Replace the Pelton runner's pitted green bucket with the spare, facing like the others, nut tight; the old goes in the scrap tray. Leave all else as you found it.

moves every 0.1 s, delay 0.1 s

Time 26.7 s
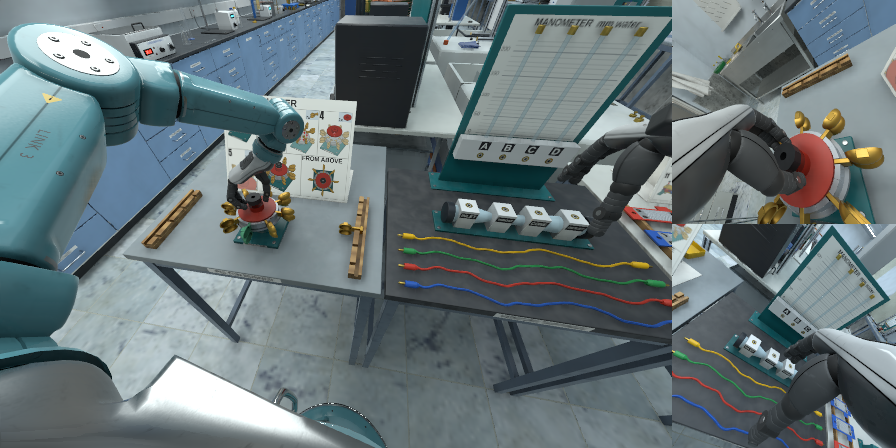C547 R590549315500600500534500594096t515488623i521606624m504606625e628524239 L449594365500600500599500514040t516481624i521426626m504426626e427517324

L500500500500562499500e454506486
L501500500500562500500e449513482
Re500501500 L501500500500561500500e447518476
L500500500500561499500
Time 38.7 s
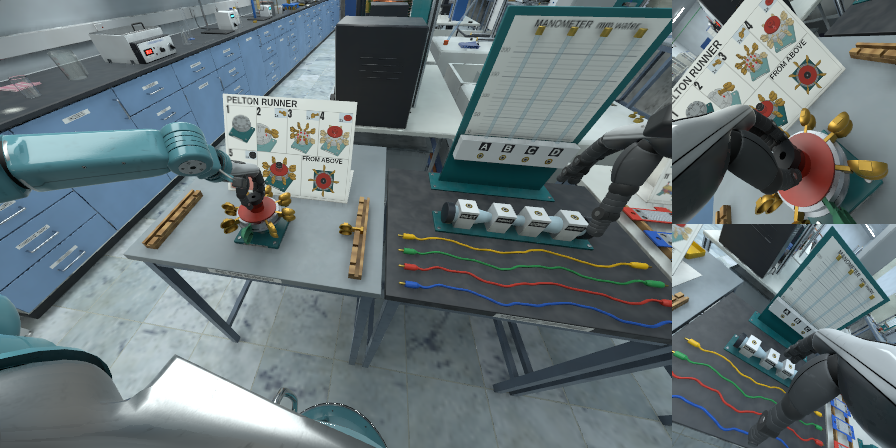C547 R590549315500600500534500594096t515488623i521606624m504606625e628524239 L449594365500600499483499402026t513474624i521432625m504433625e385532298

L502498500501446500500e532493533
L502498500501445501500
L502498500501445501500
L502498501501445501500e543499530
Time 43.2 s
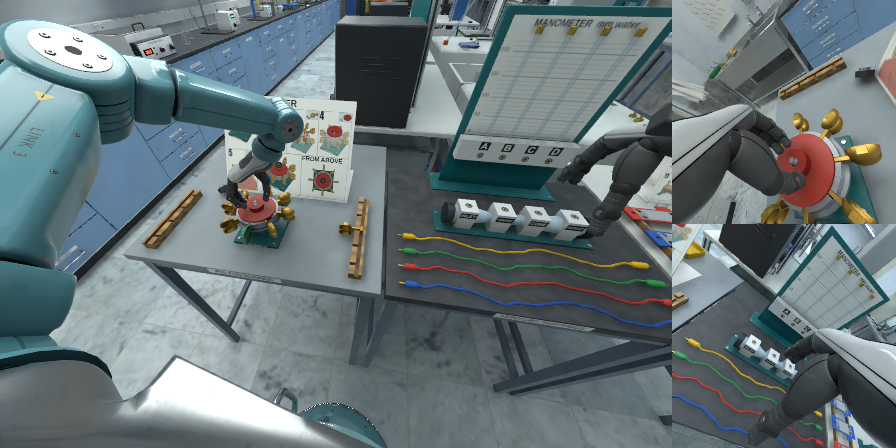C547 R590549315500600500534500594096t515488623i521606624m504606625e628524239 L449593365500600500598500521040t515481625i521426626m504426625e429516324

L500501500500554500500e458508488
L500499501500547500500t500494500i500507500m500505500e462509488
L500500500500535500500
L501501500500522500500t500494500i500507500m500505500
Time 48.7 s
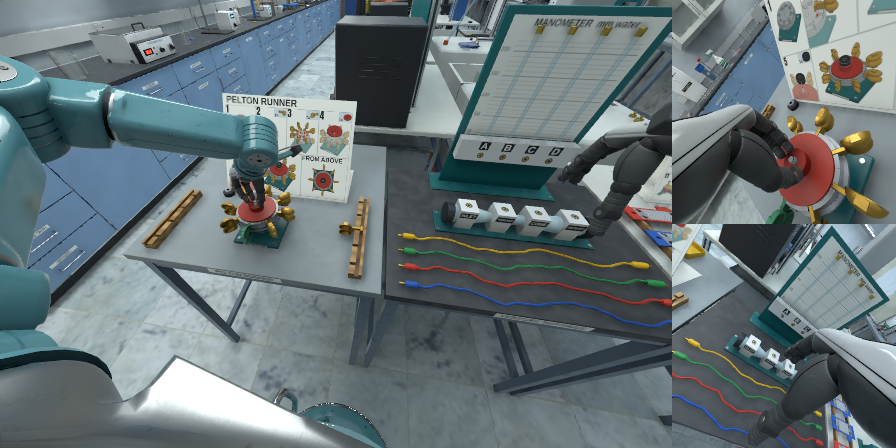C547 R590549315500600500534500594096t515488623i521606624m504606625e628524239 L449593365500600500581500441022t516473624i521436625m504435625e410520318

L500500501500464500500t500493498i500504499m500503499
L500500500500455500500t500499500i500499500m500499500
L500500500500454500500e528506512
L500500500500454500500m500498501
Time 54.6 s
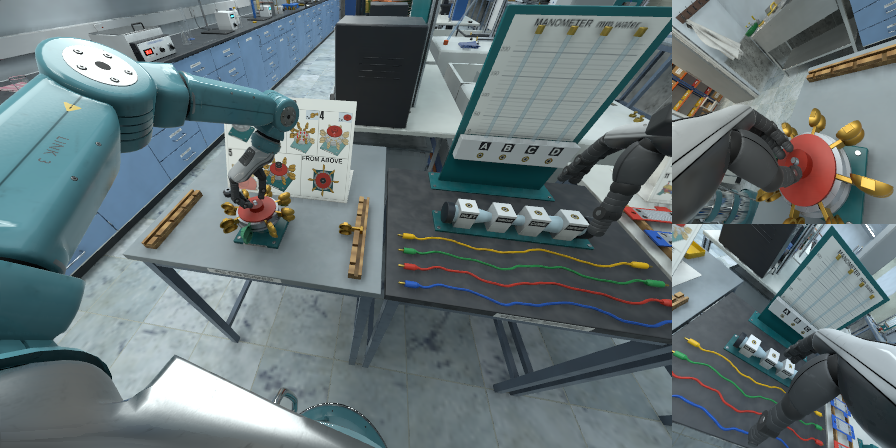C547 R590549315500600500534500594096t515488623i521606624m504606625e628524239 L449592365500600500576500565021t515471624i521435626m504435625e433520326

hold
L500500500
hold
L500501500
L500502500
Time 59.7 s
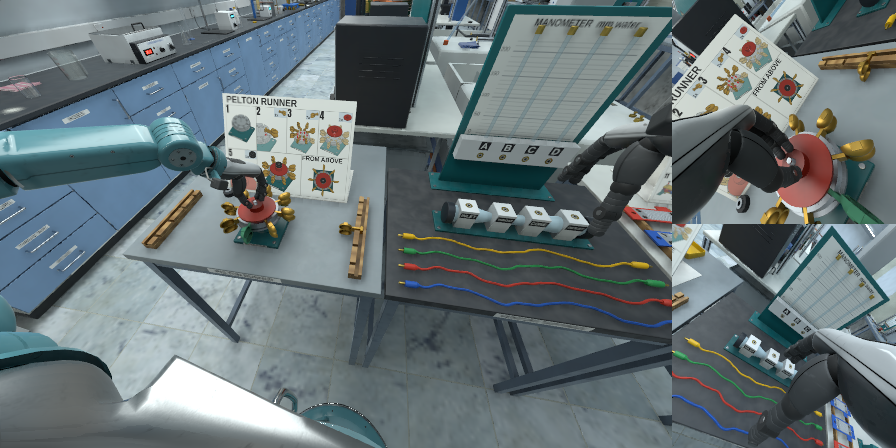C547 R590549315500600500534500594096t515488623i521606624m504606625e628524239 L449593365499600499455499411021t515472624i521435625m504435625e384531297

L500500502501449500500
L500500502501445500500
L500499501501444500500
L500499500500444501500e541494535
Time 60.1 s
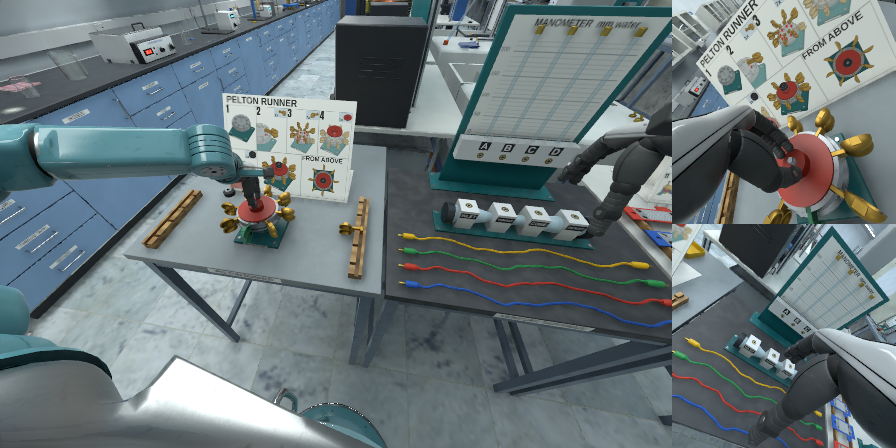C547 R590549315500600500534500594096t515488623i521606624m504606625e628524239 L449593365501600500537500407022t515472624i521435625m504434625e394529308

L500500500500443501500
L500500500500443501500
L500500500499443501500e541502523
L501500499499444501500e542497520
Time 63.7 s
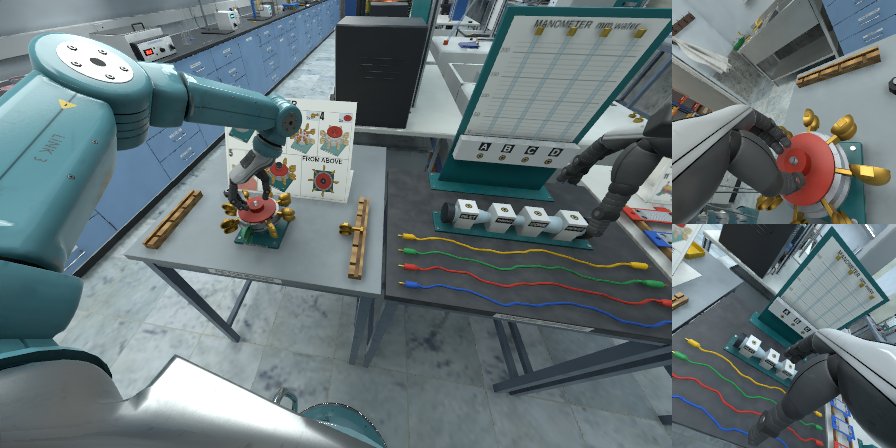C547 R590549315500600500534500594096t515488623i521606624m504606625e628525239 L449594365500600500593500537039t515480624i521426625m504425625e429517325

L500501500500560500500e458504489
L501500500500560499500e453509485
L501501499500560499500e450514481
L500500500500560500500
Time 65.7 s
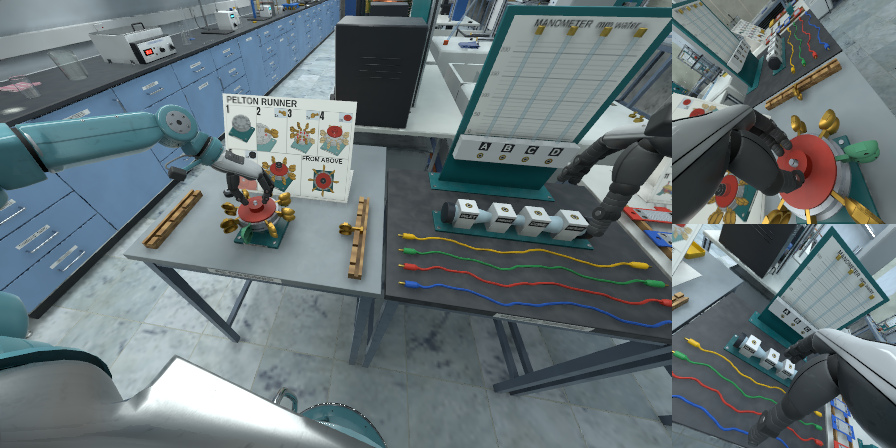C547 R590549315500600500534500594096t515488623i521606624m504606625e628525240 L449593365500600500402500479030t515477624i521432625m504431625e389532303

L500500500t500497500i500502500
Lt500497500
L500500500500495501500t500499500i500502500m500501500
L499501500500480501500t500501500i501500500
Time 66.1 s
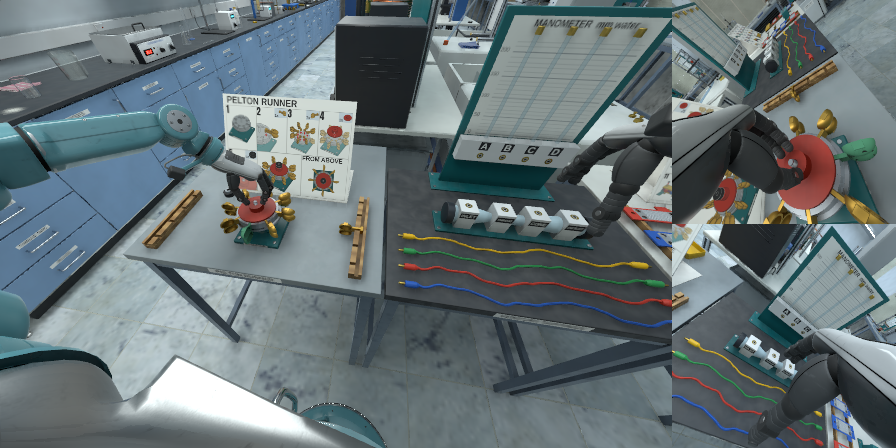C547 R590549315500600500534500594096t515488623i521606624m504606625e628525240 L449593365500600500402500479024t516474624i521435625m504434625e389532303

L499501500500466501500t500499500i500501500
L500500499500460500500t500493499i500504499m500502499
L501499499500460499500t499500500i499500500m500500499
L500499500500461499500t499500500i500499500m500500499
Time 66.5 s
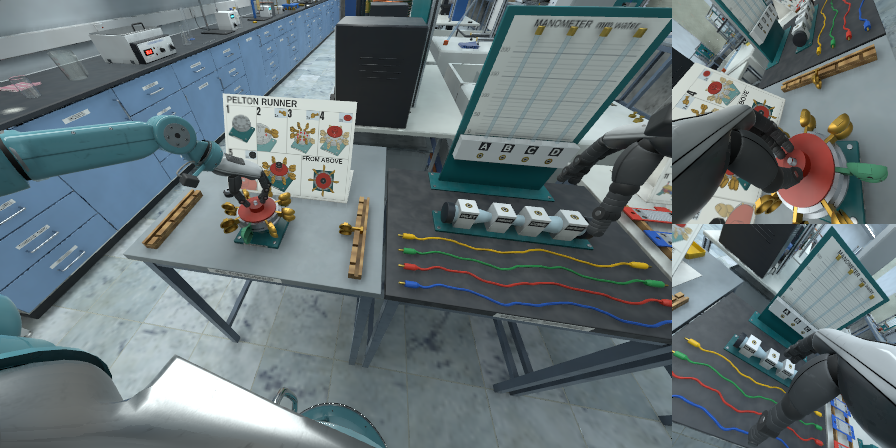C547 R590549315500600500534500594096t515488623i521606624m504606625e628525240 L449594365499600500422499437020t516470624i521436625m504435625e384532297

L499500500500460500500m500500501
L500500501501457500500m500500501
L501499501501454500500e512495515
L500500501501450500500
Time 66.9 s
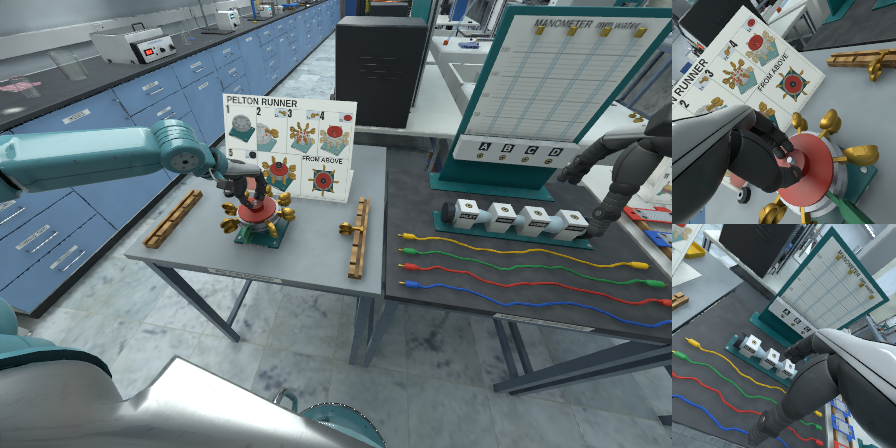C547 R590549315500600500534500594096t515488623i521606624m504606625e628525240 L449593365500600500471500404022t515472624i521435625m504435625e385531299

L500499501500446500500
L500500500500444500500
L500500501500443501500e542493536
L500500501500443501500
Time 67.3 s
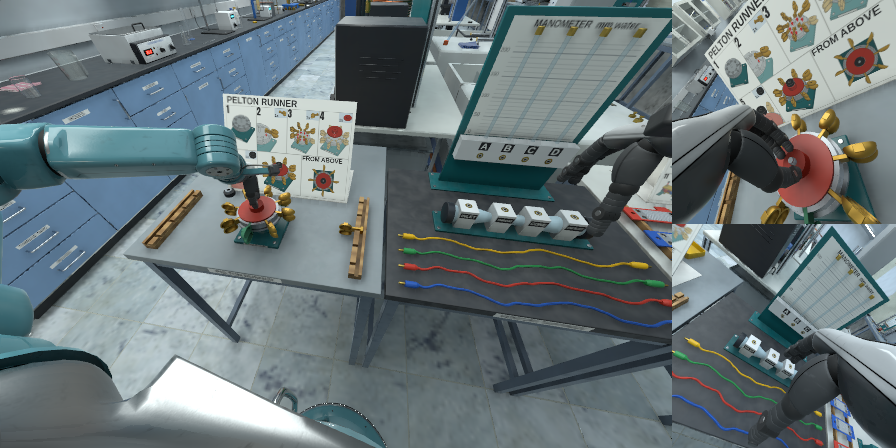C547 R590549315500600500534500594096t515488623i521606624m504606625e628525240 L449593365501600500546500411022t515472624i521435625m504435625e398529312

L500499500500443501500
L500500499499443501500e542503524
L501501499499444501500e541499520
L501501499499444501500e541489516
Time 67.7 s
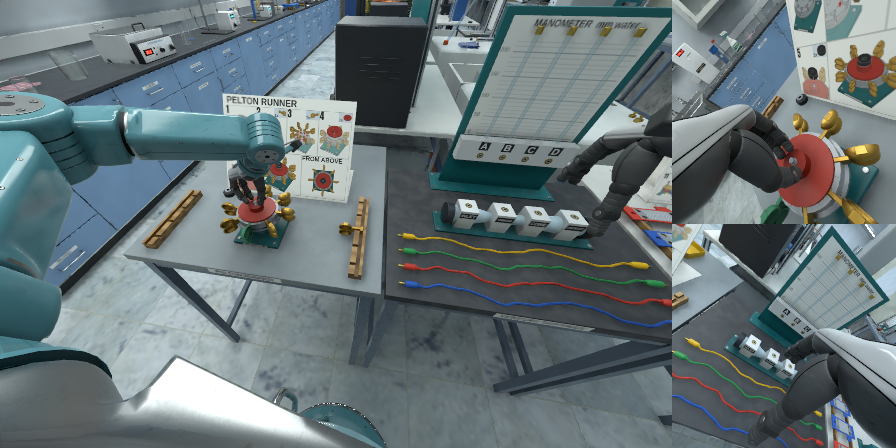C547 R590549315500600500534500594096t515488623i521606624m504606625e628525240 L449593365501600501596500473022t515472624i521435625m504435625e415529322

L501500500499447500500e537483511
L501498500500462500500
L500499500500477500500
L500500500500484500500e508500502
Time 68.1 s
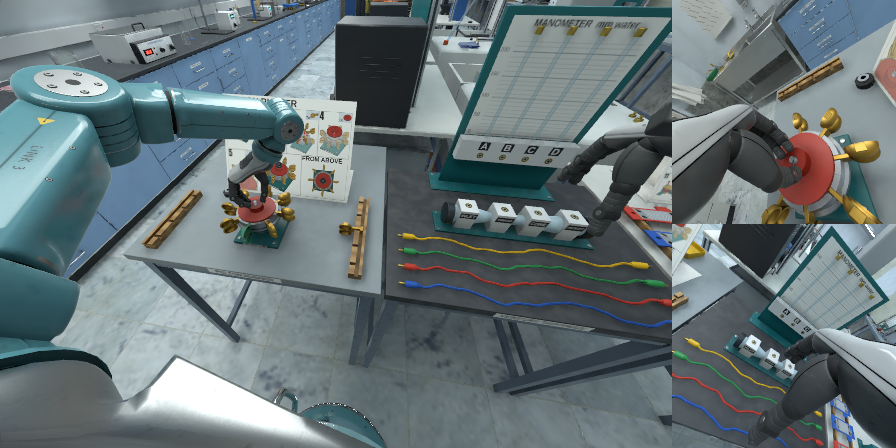C547 R590549315500600500534500594096t515488623i521606624m504606625e628525240 L449593365500600500593500536022t515472624i521435625m504435625e426526325

L500500500500485500500
L500500500500485500500e508498502
L500501500500486500500
L501500500500486500500e517485502
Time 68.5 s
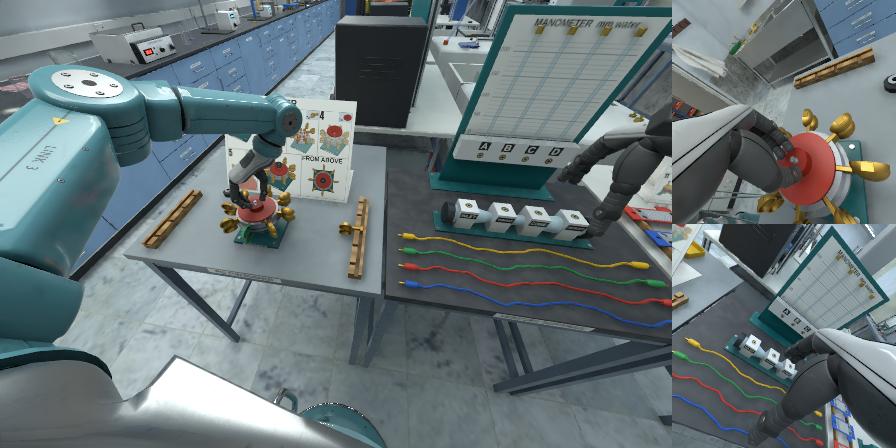C547 R590549315500600500534500594096t515488623i521606624m504606625e628525240 L449593365500600500583500556022t515472624i521435625m504435625e429525326

L500499500500489500500e518478500
L499495501
L499497500
hold
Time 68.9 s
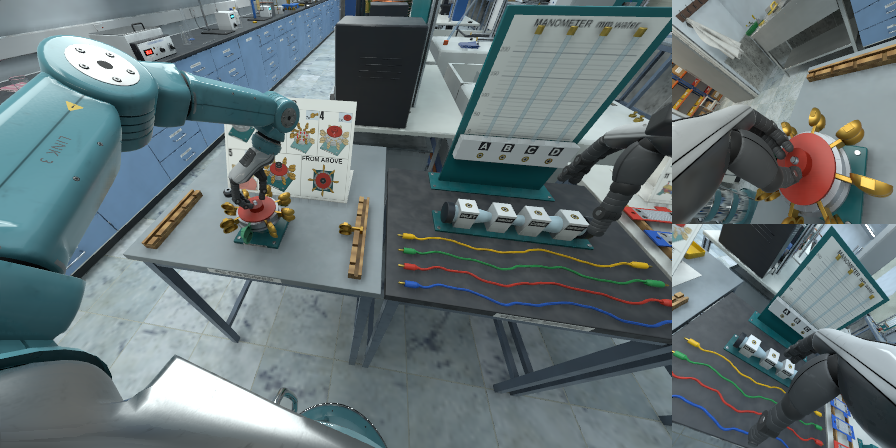C547 R590549315500600500534500594096t515488623i521606624m504606625e628525240 L449592365500600500575500566022t515472624i521435625m504435625e433519326

hold
hold
L500502500
L500503500
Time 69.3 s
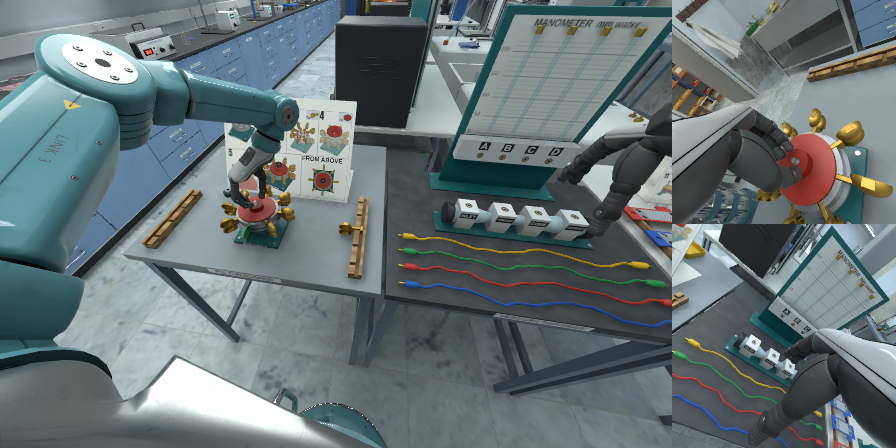C547 R590549315500600500534500594096t515488623i521606624m504606625e628525240 L449592365500600500576500565022t515472624i521435625m504435625e433519326

L500503500
hold
L500500500
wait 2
Lt500506500i500494500m500494500
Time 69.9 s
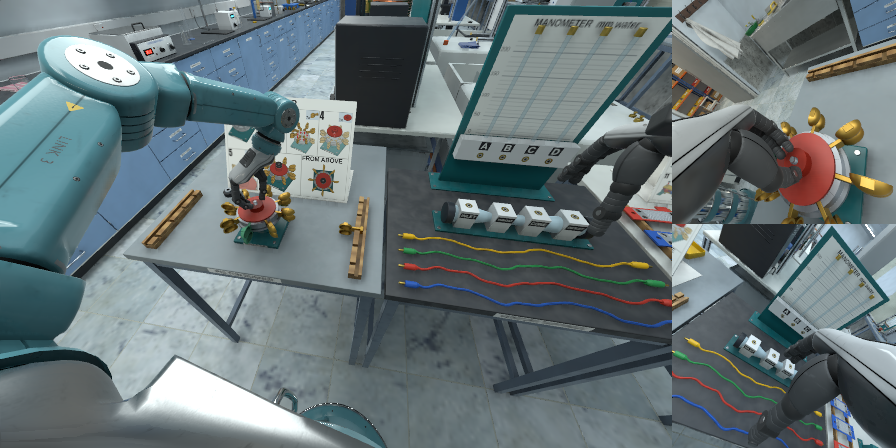C547 R590549315500600500534500594096t515488623i521606624m504606625e628525240 L449593365500600500576500565022t515472624i521435625m504435625e434520326

Lt500508500i500491500m500491500
hold
hold
hold
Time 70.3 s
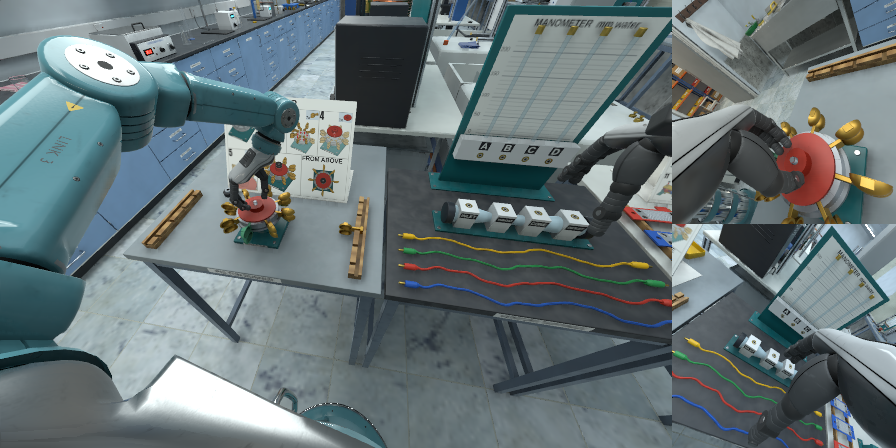C547 R590549315500600500534500594096t515488623i521606624m504606625e628525240 L449593365500600500576500565038t515479624i521426625m504426625e434520326

hold
L500500500500513500500t500501501
L500500500500536500500
L500501499500553500500e478489494
L500500499500559500500e467495491
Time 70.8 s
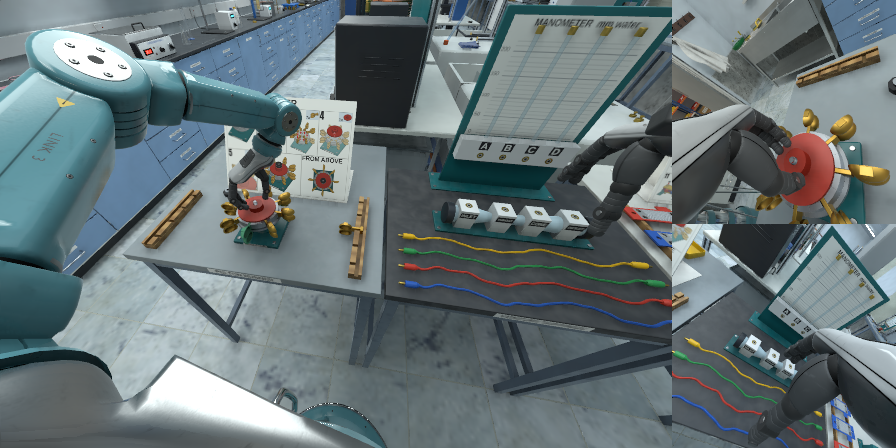C547 R590549315500600500534500594096t515488623i521606624m504606625e628525240 L449593365500600500593500537040t515481625i521426625m504426625e429516324

L500500500500560500500e460503489
L500501500500560500500e453509485
L501501500500560499500e449514481
L500500500500559499500
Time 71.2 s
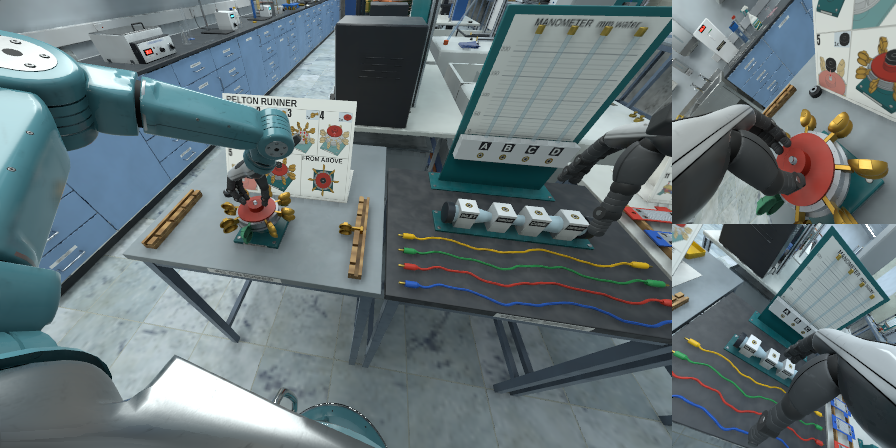C547 R590549315500600500534500594096t515488623i521606624m504606625e628525239 L449593365500600500588500453040t515481625i521426625m504426625e410519318

Re500501500 L500500500500559500500e448520469
Re500497499 L500500500500560500500
L498501500500558500500
L499501500500554499500
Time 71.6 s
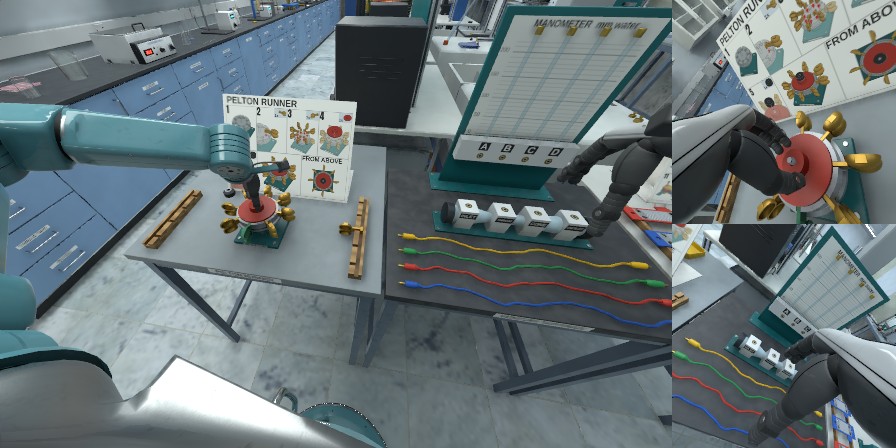C547 R590549315500600500534500594096t515488623i521606624m504606625e628524239 L450593365499600500521500402040t515481625i521426625m504426625e391527305

L499501500500550499500
L499501501499544499500
L499500501499540499500
L500500501500538499500
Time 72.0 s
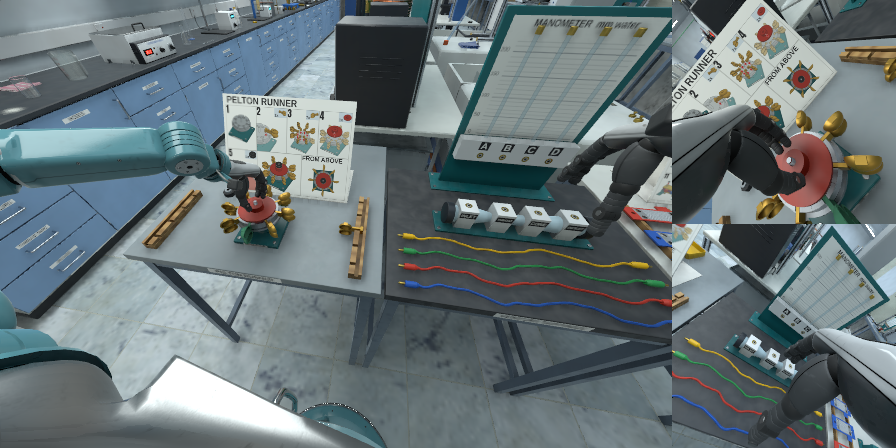C547 R590549315500600500534500594096t515488623i521606624m504606625e628524239 L449593365499600500454499411040t515481625i521426625m504426625e384530297

L499500501500537499500
L499500501500537500500
L500500501500537500500t501497500i500501500m500502500
L501500500500534499500t501493500i500505500m500505500
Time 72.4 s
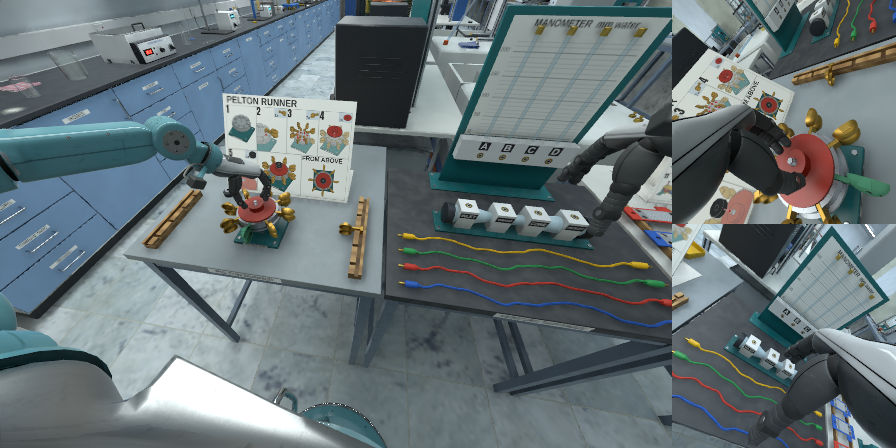C547 R590549315500600500534500594096t515488623i521606624m504606625e628524239 L449593365499600500419499442040t515481625i521426625m504426625e385530298

L501500500500529499500m500505500
L500500500500519499500t500494500i500505500m500505500
L500500500500508500500i500505500m500504500
Lt500495499i500503500m500502500
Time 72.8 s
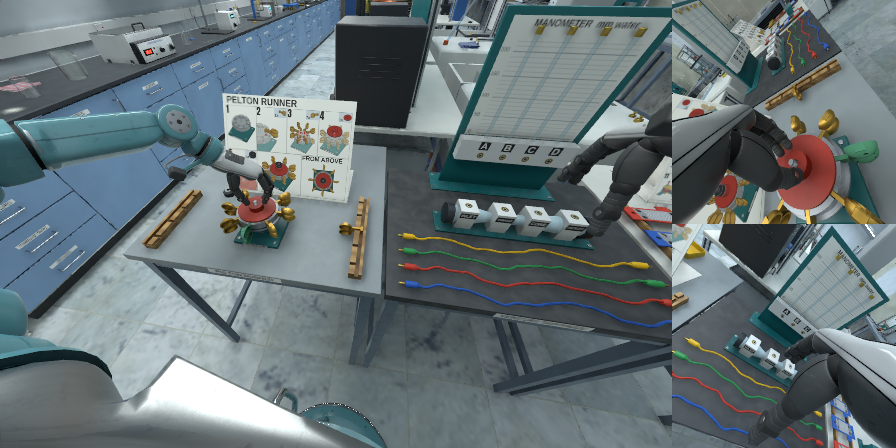C547 R590549315500600500534500594096t515488623i521606624m504606625e628524239 L449593365501600500402501479026t515473625i521432625m504432626e389531304

Lt500499500i500501500m500501500
Li500501500m500501500
L500500500500495500500
L500500500500480501500
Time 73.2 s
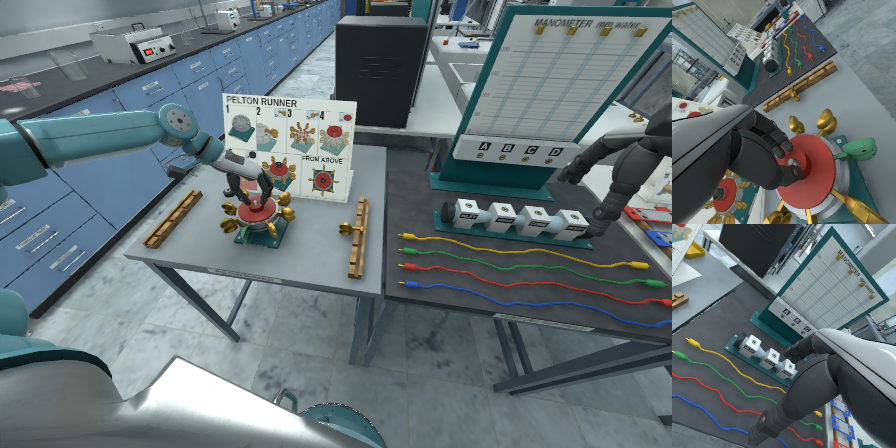C547 R590549315500600500534500594096t515488623i521606624m504606625e628524239 L449593365500600500402500479022t515471625i521434625m504434625e389531304

L499500500500466501500
L500500499500460500500
L500500499500460499500
L501500500500461500500
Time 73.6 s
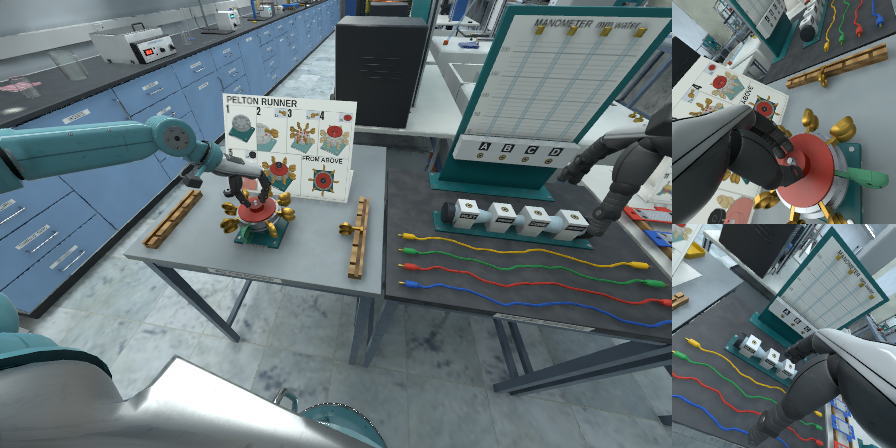C547 R590549315500600500534500594096t515488623i521606624m504606625e628524239 L449593365499600499422499437022t515472625i521435625m504434626e385531299

L500500500500459500500
L500500500501457500500m500502499
L500500501501454500500
L500499501501450500500m500503499
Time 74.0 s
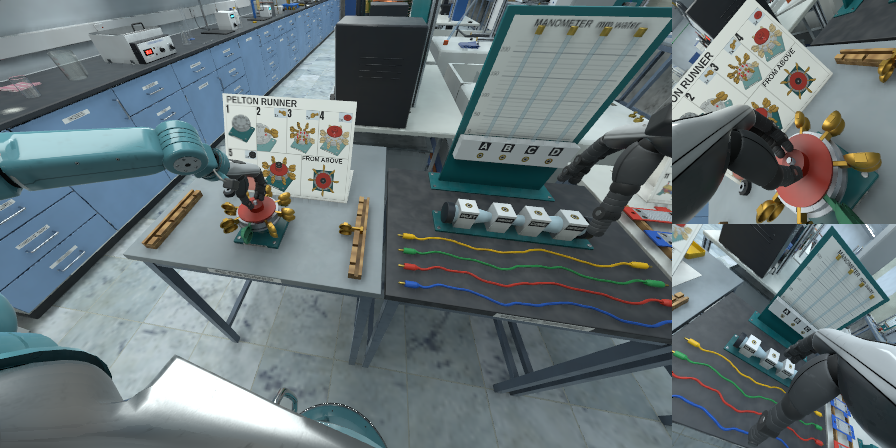C547 R590549315500600500534500594096t515488623i521606624m504606625e628524239 L449593365500600500471499404023t515472625i521435625m504433626e384531298

L500499501500445500500
L500500501500443501500
L500500501500443501500m500499500e542495536
L500500500500444501500m500499500
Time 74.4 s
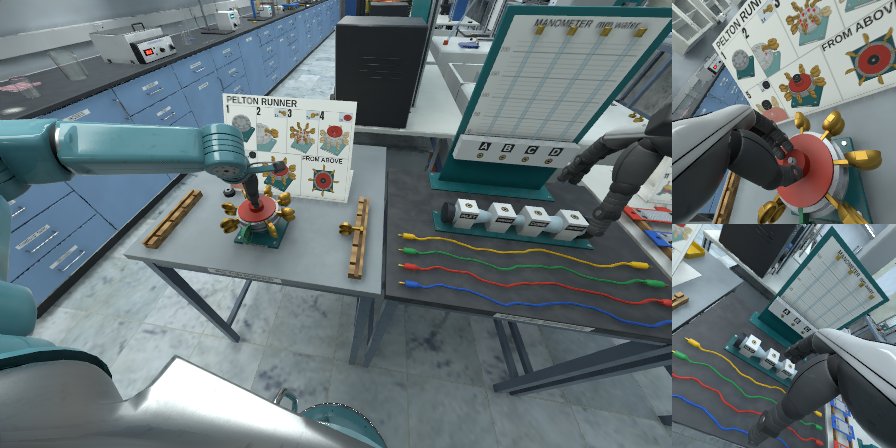C547 R590549315500600500534500594096t515488623i521606624m504606625e628524239 L449593365501600500555499416022t515472625i521435625m504435625e399529312

L499500500500444501500e543499528
L500500499499443501500
L501500499499443501500e542498520
L501501499499444501500e541490516
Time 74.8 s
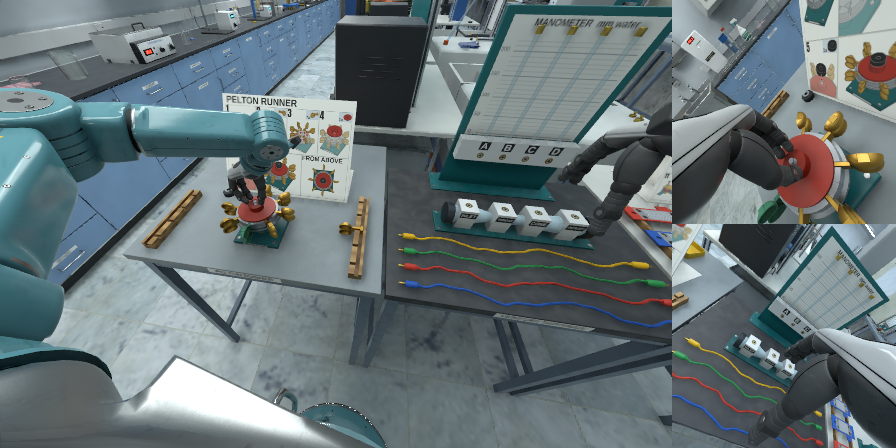C547 R590549315500600500534500594096t515488623i521606624m504606625e628524239 L449593365501600500598499483022t515472625i521435625m504435625e415529322

L500499500499448501500e536486511
L500499500500461500500e525491507
L501499500500476500500
L500500499500483500500
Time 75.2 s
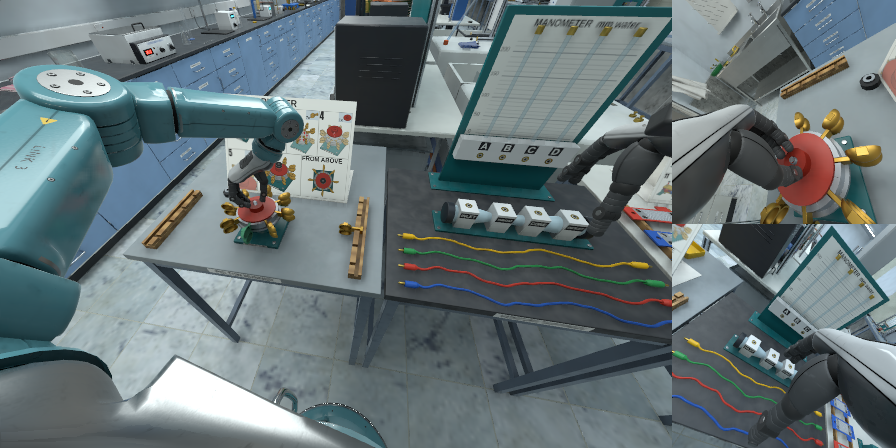C547 R590549315500600500534500594096t515488623i521606624m504606625e628524239 L449593365500600500593500537022t515472625i521435625m504435625e425525325

L500500500500485500500e508499502
L500500500500485500500
L501500500500485500500e511494502
L500501499499486500500e519483502
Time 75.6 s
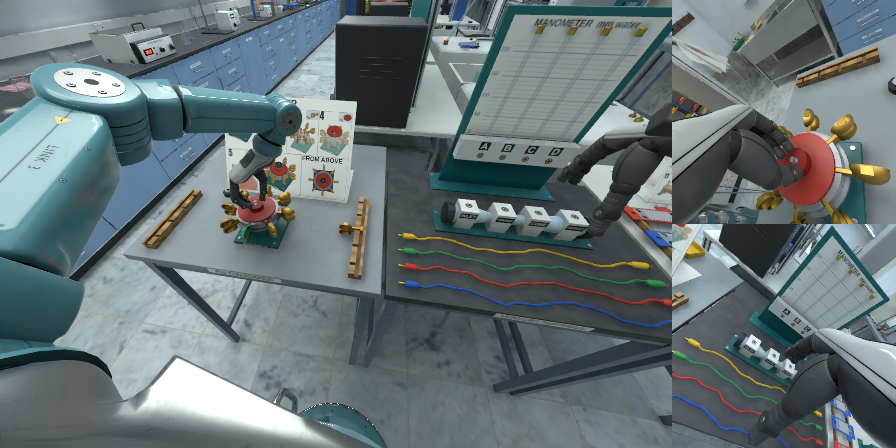C547 R590549315500600500534500594096t515488623i521606624m504606625e628524239 L449593365500600500582500557022t515472625i521435625m504435625e429525326

L500497501500491500500
L500495501e507488499
L499498500e502496500
L499499500500500500500
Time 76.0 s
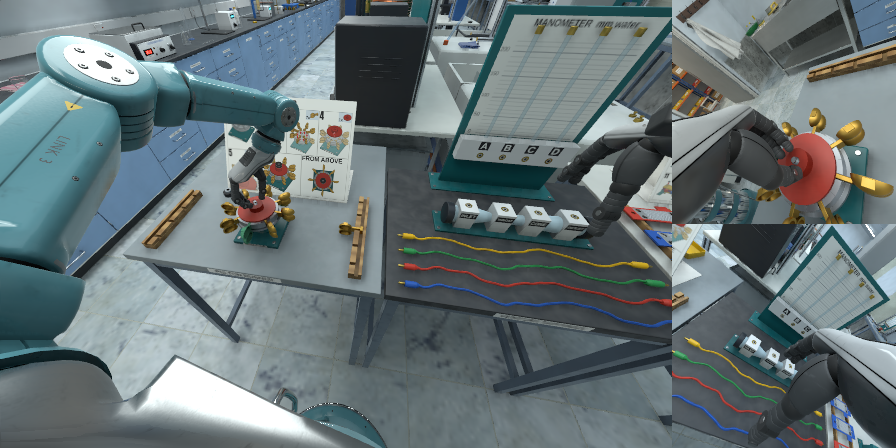C547 R590549315500600500534500594096t515488623i521606624m504606625e628524239 L449592365500600500576500565022t515472625i521435625m504435625e433520326

hold
L500500500
hold
L500501500
L500503500
L500503500
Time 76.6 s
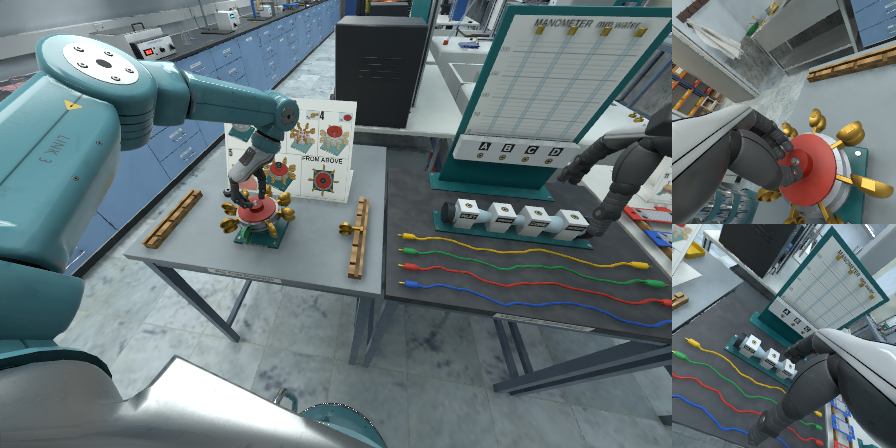C547 R590549315500600500534500594096t515488623i521606624m504606625e628524239 L449592365500600500576500566022t515472625i521435625m504435625e434520326

hold
hold
Lt500502499i500498500m500498500
Lt500508499i500492500m500492500
Lt500508500i500492500m500492500
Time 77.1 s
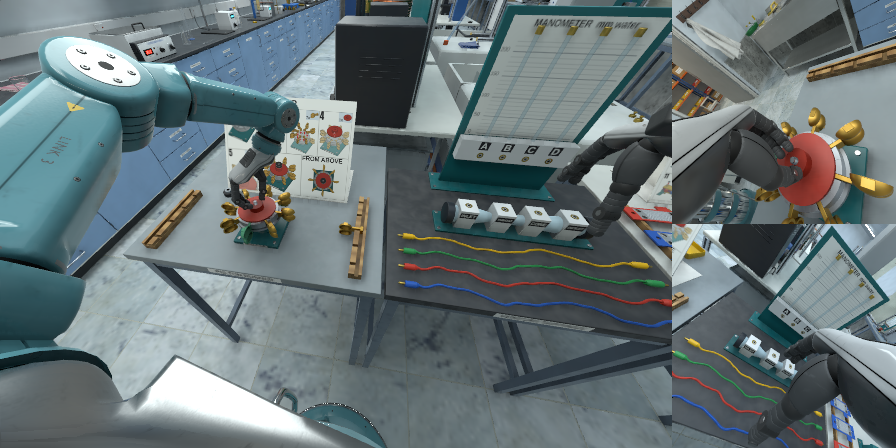C547 R590549315500600500534500594096t515488623i521606624m504606625e628524239 L449593365500600500576500565027t515474624i521432625m504432625e434520326

hold
hold
Lt500501500
L500500500500504500500t500501500i500499500m500499500
L500500500500524500500
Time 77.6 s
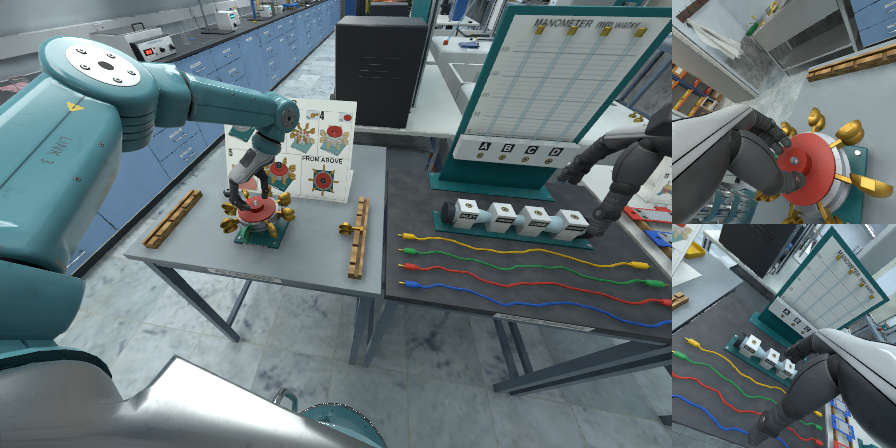C547 R590549315500600500534500594096t515488623i521606624m504606625e628524239 L449593365500600500576500565038t515480625i521426625m504426625e434520326

L500501500500546500500
L500501499500558500500e471491492
L500501499500560500500e462500490
L500500500500559499500e456506487
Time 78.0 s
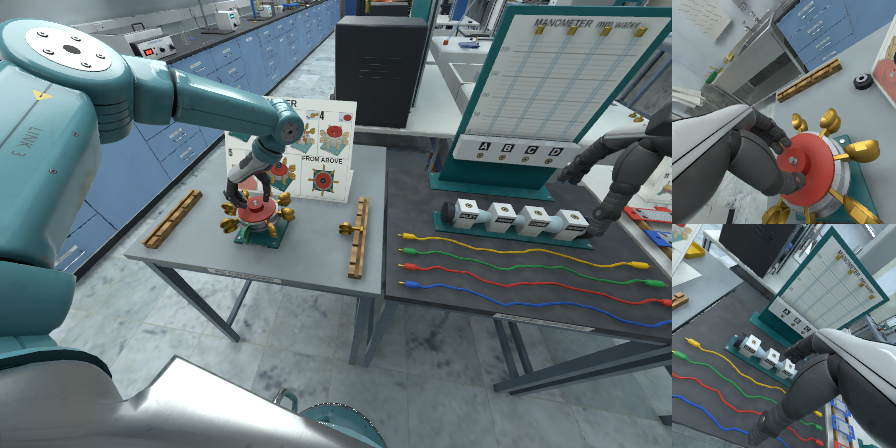C547 R590549315500600500534500594096t515488623i521606624m504606625e628524239 L449593365500600500599500516040t515480625i521426625m504426625e427516324

L500500500500559500500e451511483
L500500500500560500500e448516478
L500501500500560499500
Re500501500 L500501500500560499500e448520466
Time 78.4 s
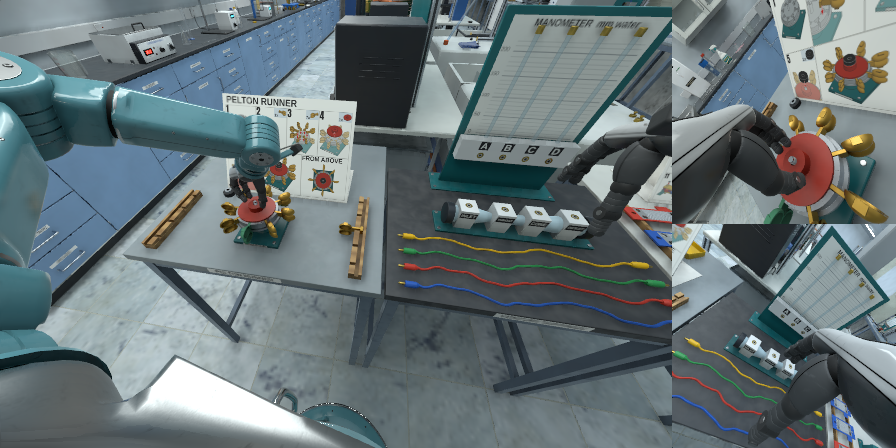C547 R590549315500600500534500594096t515488623i521606624m504606625e628524239 L449593365500600500576500435040t515480625i521426625m504426625e408520317

L500499500500559500500
L499500500500556500500
L499501500500552499500
L499501501500547499500
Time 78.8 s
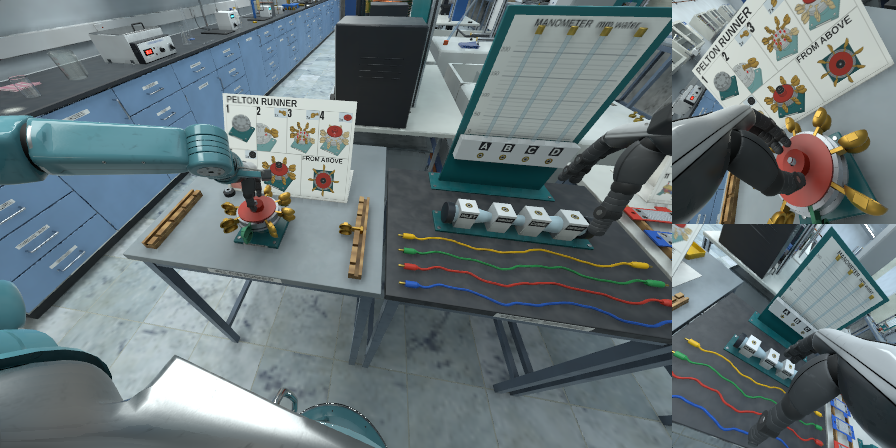C547 R590549315500600500534500594096t515488623i521606624m504606625e628524240 L450593365499600500492500400040t515480625i521426625m504425625e387528300

L499501501499542499500
L499501501499538499500
L500500501500537499500
L499500501500537499500
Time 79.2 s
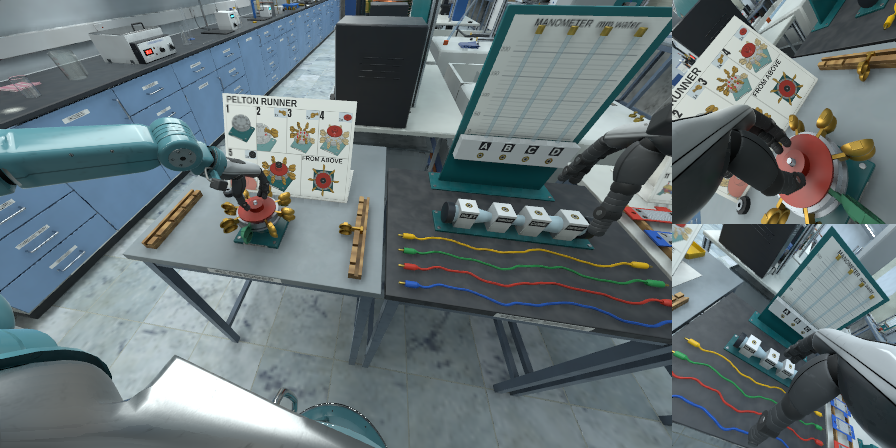C547 R590549315500600500534500594096t515488623i521606624m504606625e628524239 L449593365499600499442499418040t515480625i521426625m504425625e384530297

L499500501500538500500
L500500500500536500500t500495500i500504500m500504500
L501500500500531499500t500494500i500505500m500505500
L501500500500524499500i500505500m500505500
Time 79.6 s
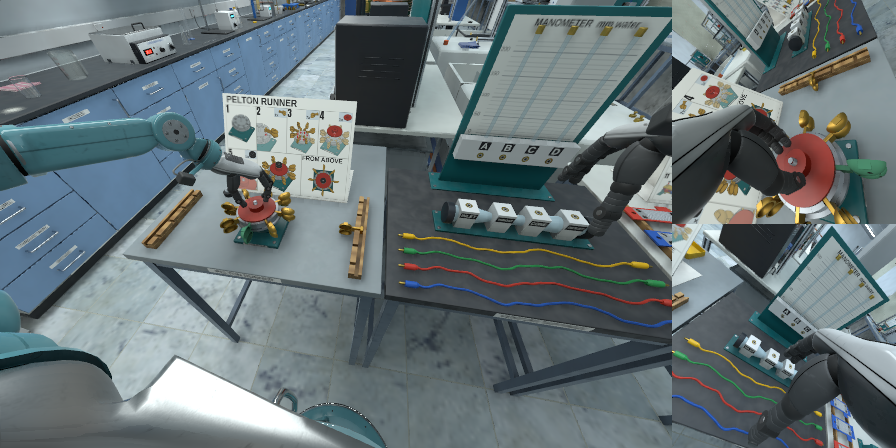C547 R590549315500600500534500594096t515488623i521606624m504606625e628524239 L449593365499600500409499458038t515480625i521426625m504426625e387530300

L501500500500513500500t500495500i500505500m500505500
Lt500499500i500501500m500500501
L500500499500501500500t500495499i500503500m500501500
Lt500498500m500503500
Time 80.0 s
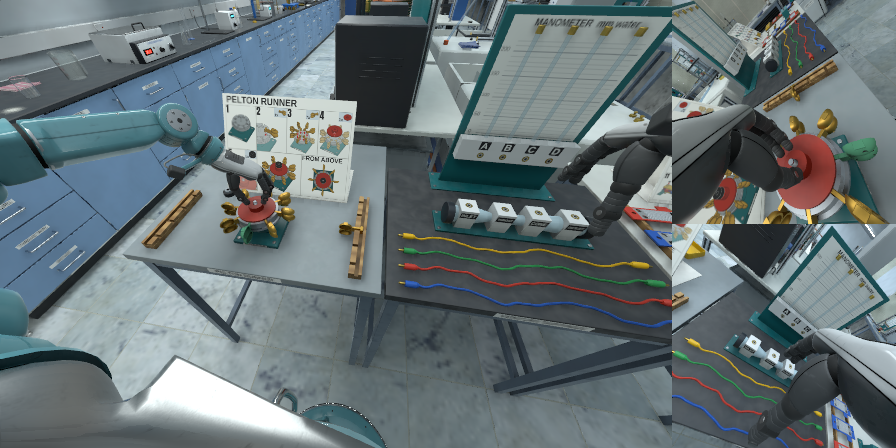C547 R590549315500600500534500594096t515488623i521606624m504606625e628524239 L449593365500600500402500479026t515473625i521432625m504432625e389531304

L500500500t500495499i500504499m500503499
L500500500500499500500t500501500i500501500m500501500
L500500500500488501500t500501500m500501500
L499500500500472501500
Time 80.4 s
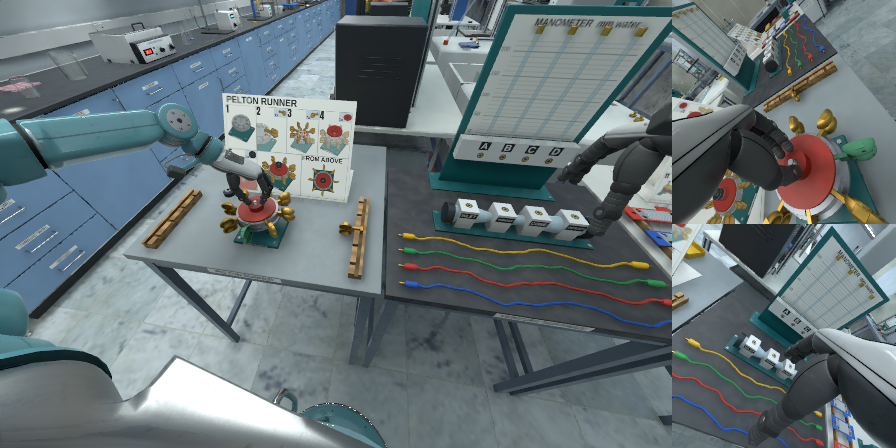C547 R590549315500600500534500594096t515488623i521606624m504606625e628524239 L449593365500600500402500479020t515470624i521435625m504434625e389531303

L499500500500462500500
L500500500500460500500
L501500500500460500500
L501500500501460500500
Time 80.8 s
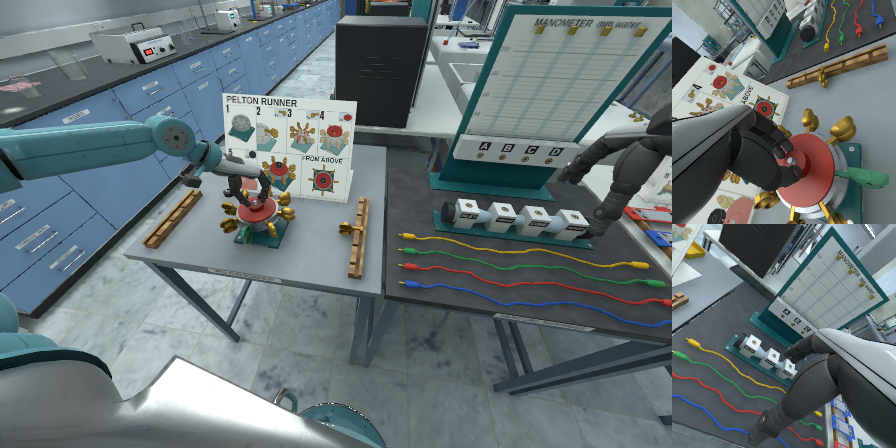C547 R590549315500600500534500594096t515488623i521606624m504606625e628524240 L449593365499600499422499437022t515471624i521435625m504434626e385531298

L500500500501458500500
L499499500501456500500
L500499501501452500500
L500500501500447500500m500502499
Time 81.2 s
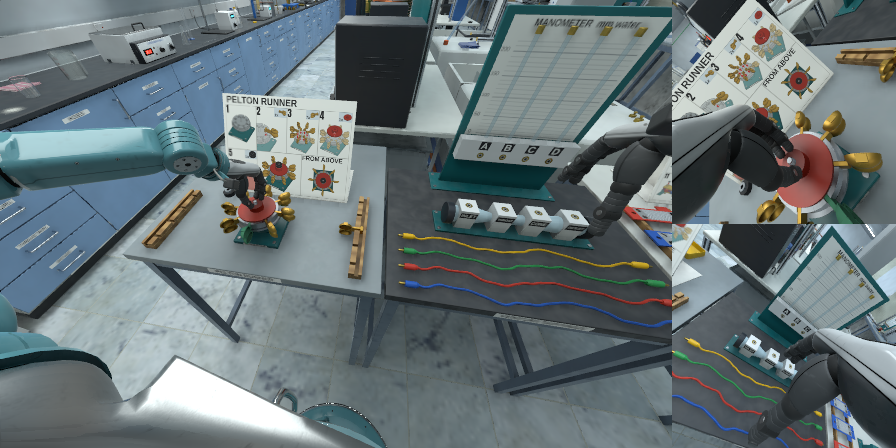C547 R590549315500600500534500594096t515488623i521606624m504606625e628524240 L449593365500600500479500402022t515471624i521435625m504434626e386530300

L500500501500444500500
L500499501500444501500e540493536
L500500500500443501500m500499500
L500500500500443501500
